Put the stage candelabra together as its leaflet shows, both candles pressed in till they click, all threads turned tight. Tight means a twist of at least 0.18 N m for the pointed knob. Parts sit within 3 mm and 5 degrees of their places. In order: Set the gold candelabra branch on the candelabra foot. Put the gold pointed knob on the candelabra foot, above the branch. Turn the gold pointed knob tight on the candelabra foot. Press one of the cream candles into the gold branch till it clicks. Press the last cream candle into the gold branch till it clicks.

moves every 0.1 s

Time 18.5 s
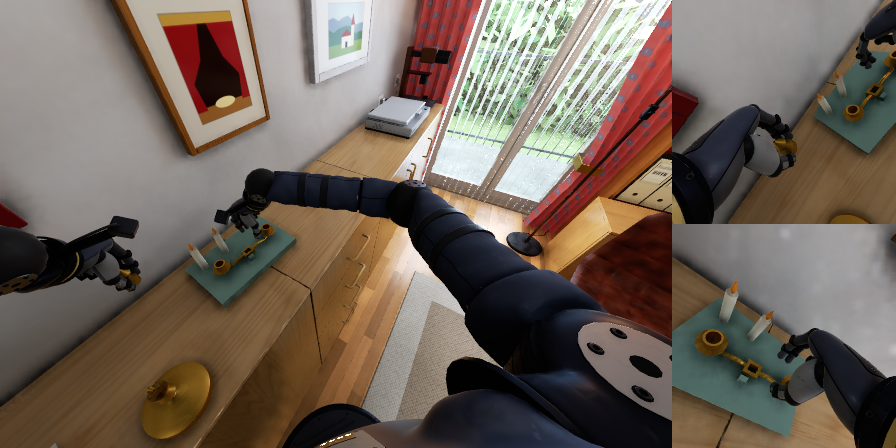C546 R437624362501600500418501557040t515520624i524574625m506575625r490540566l479539560e538573331 L399598307500600500556500417019t515471624i524437625m506438625r490457556l478459551e366561219

R502512500
hold
hold
hold
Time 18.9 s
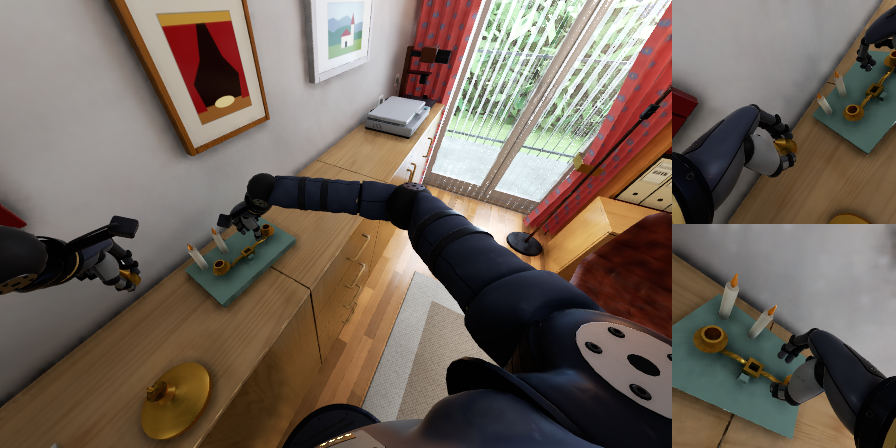C546 R437626362501600500418501557040t515520624i524574625m506575625r490540566l479539560e538575331 L399598307500600500556500417019t515471624i524437625m506438625r490457556l478459551e365561219

hold
hold
hold
hold
R502507498t500505500i500496500m500495500
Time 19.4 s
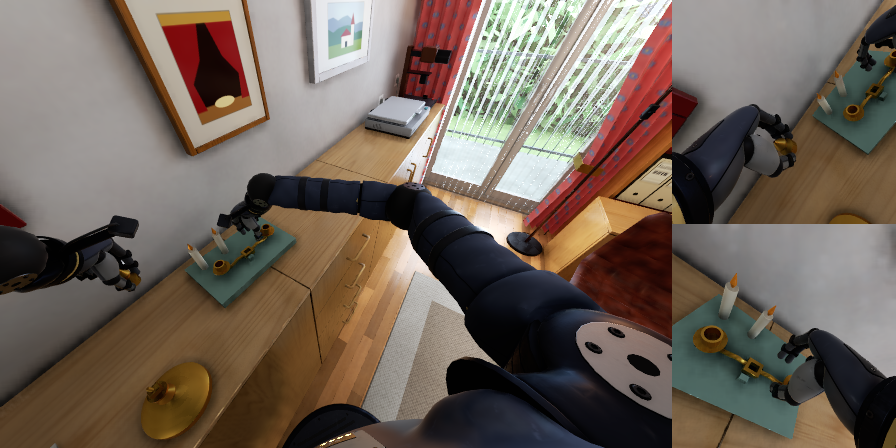C546 R437626362500600500418500557040t515520624i524574625m506575625r490540566l479539560e538575331 L399598307500600500556500417019t515471624i524437625m506438625r490457556l478459551e365561219

R503515498500500501500
R503523498i500496500m500495500
R502525498t500504500i500496500m500495500 Lt502488497i498507498
R501520497i500496500m500495500
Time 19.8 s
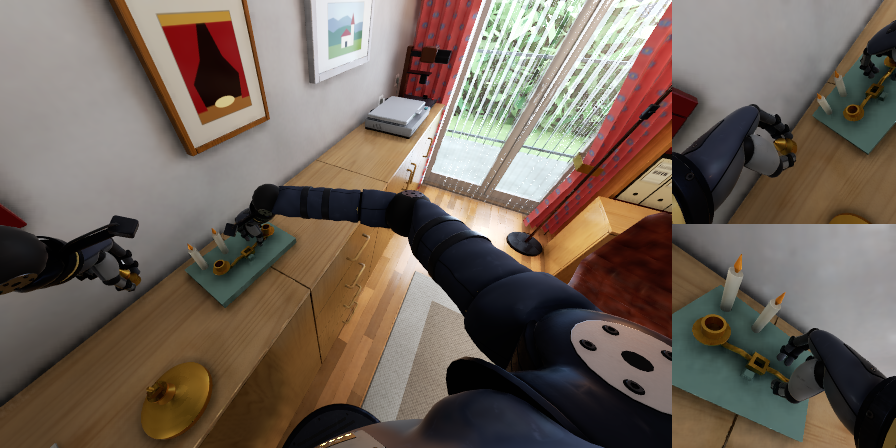C546 R437634362500600500418500557029t515525624i524569625m506568625r490540566l479539560e538579330 L399598307500600500556500417019t515471624i524437625m506438625r490457556l478459551e365561219

R501513497t500504500i500496500m500495500
R501506498t500504500i500496500m500495500
Rt500504500i500496500m500495500
Rt500504500i500496500m500495500
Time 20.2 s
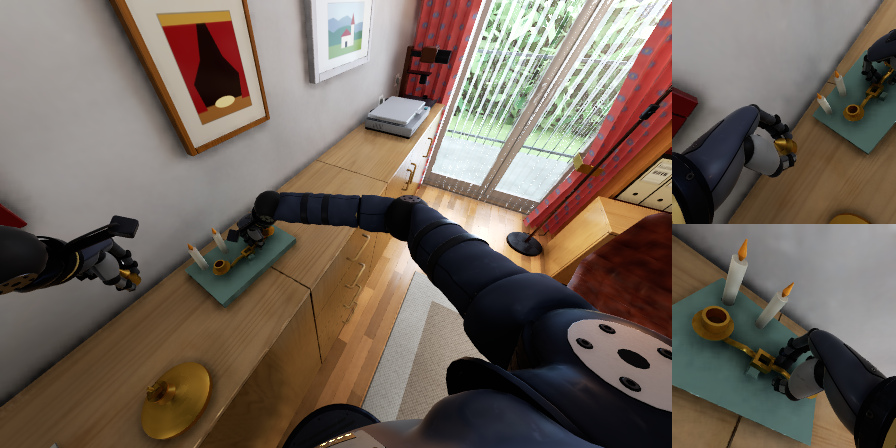C546 R437637362500600500418500557018t515529624i524564625m506562626r490540566l479539560e538581329 L399598307500600500556500417019t516471624i524437625m506438625r490457556l478459551e365561219

Rt500504500i500495500m500495500
Rt500504500i500495500m500495500
Rt500504500i500495500m500495500
Rt500504500i500495500m500500499
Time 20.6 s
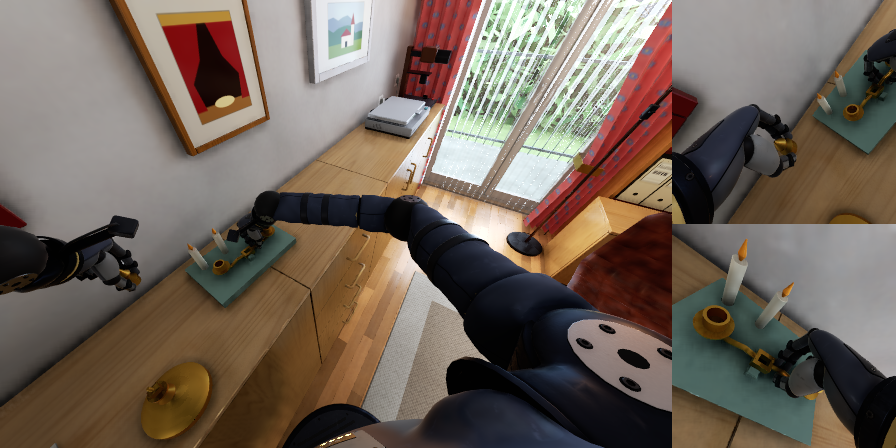C546 R437637362500600500418500557008t515534624i524558625m506556626r490540566l479539560e538581329 L399598307500600500556500417019t516471624i524437625m506438625r490457556l478459551e365561219

R502500498t500502500i500495500
R503500500i500499500m500498499
R505500503t500508497i499496498m500494498r500500499l500500499
R507501505t501516494i498492496m500490496r500500497l501500497
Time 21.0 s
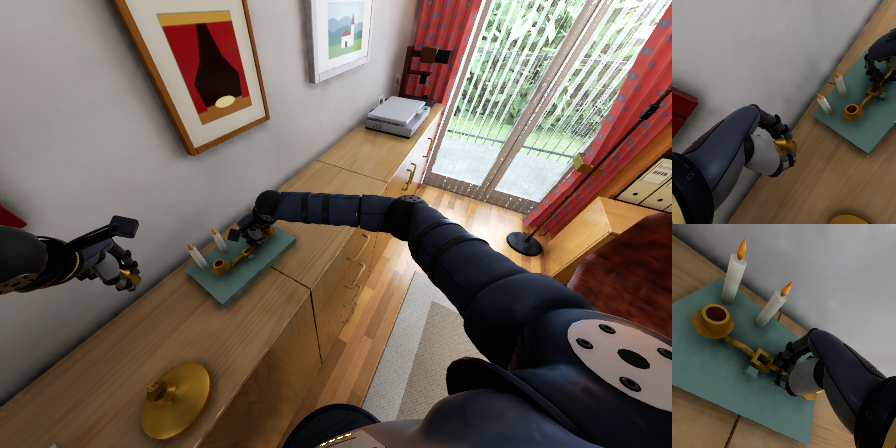C546 R438637363500600500418500557006t516535625i524556626m506556625r490540566l479539560e539581329 L399598307500600500556500417019t516471624i524437625m506438625r490457556l478459551e365561219

R507500506t501520492i497490496m499490496
Rm499491496r500500497l501501497
Rr500500497l501500497
Rm500491496r500500497l500500498
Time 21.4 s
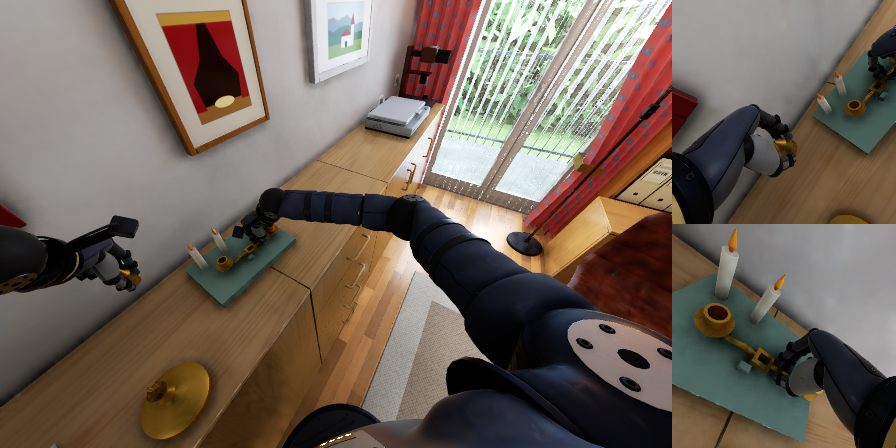C546 R439637364500600500418500557004t515536624i523555625m506555625r490540562l479540556e539581329 L399598307500600500556500417019t516471624i524437625m506438625r490457556l478459551e365561219

Rr500500497l500500498
Rt501514495i499493497m500493497
Rt500505499i500498499m500498499r500500501l501500500
Rt500499500i500501500m499501500l500500501
Rt500498500i500502500m499502500
Rt500497500i500503500m499503500l500500501 Lt500488497i499508498
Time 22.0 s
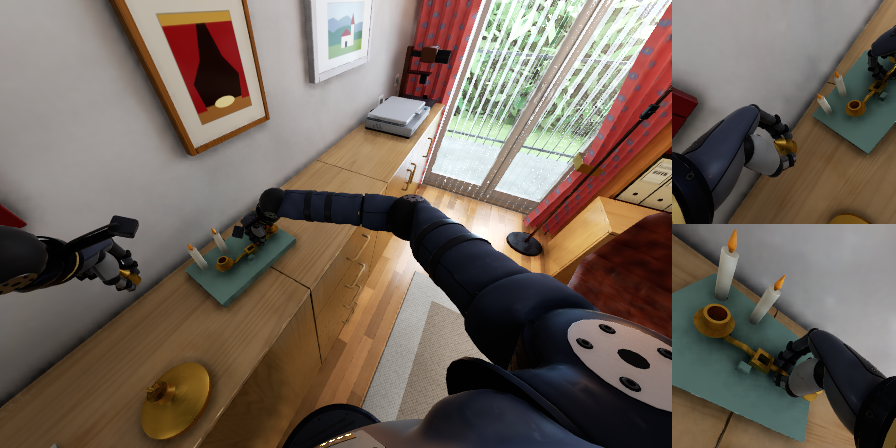C546 R439637365500600500418500557008t515534624i523557625m506556625r491540561l479539555e539581329 L399598307500600500556500417019t516471624i524437625m506438625r490457556l478459551e365561219

Rt500496500i500504500m500504500
Rt500489500i500512500m500513500r500500502l500500502
Rt500481500i500518500m501518500r500500503
Rt500480500i500520500m501522500r499501503
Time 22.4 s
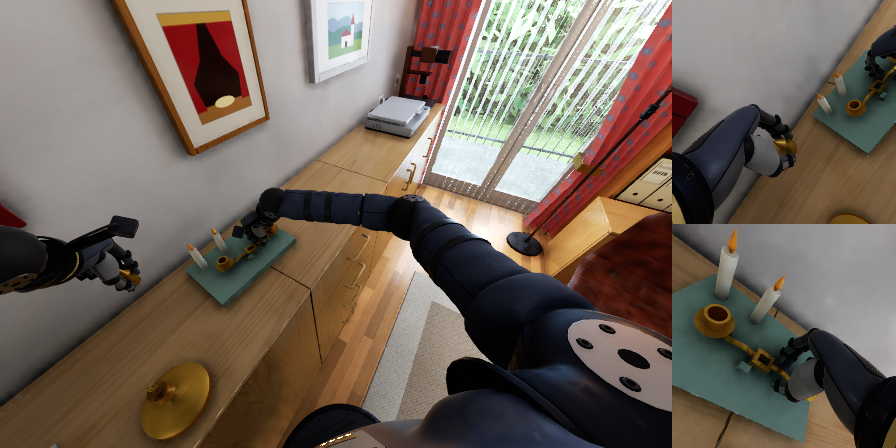C546 R439637364500600500418500557031t515523624i523569625m506569625r491540563l479539557e539581329 L399598307500600500556500417019t515471624i524438626m506438625r490457556l478459551e365561219

Ri500515500r500500502l500500502
Rr500500502 Lt501489498i498506498m500504499
Rm500503500
Rl501500501
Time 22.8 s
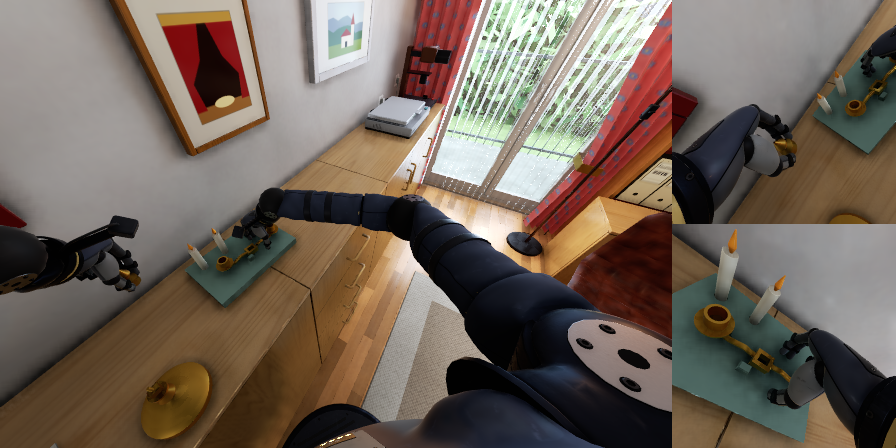C546 R439637364500600500418500557059t515510624i523584625m506584625r490540565l478539559e539581329 L399598307500600500556500417019t515472625i523437626m506438626r490457556l478459551e365561219

Lt501490497i499506498
Lt501492497
Lt501493498i500505499m500503499
Lt501492498
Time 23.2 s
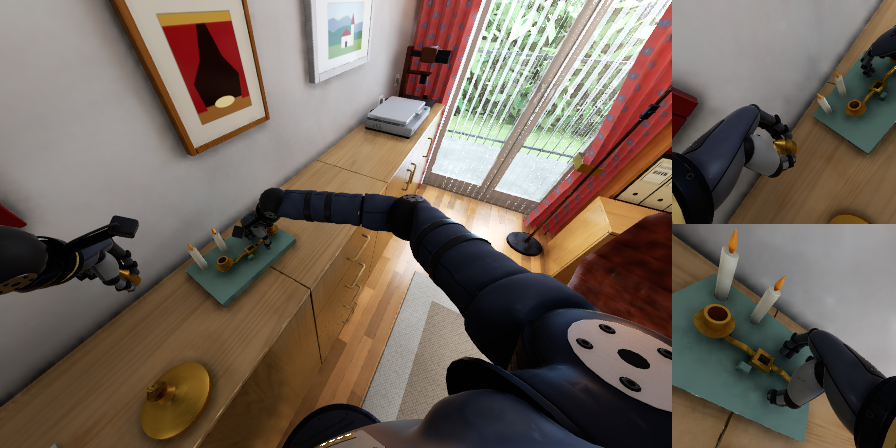C546 R439637364500600500418500557060t515509624i523584625m506584625r490540566l479539559e539581329 L399598307500600500556500417019t515472624i524437625m506438626r490457556l478459551e365561219

R501495498 Lt501488497i499507498m500505498
R501489498
R500483496
R499480493
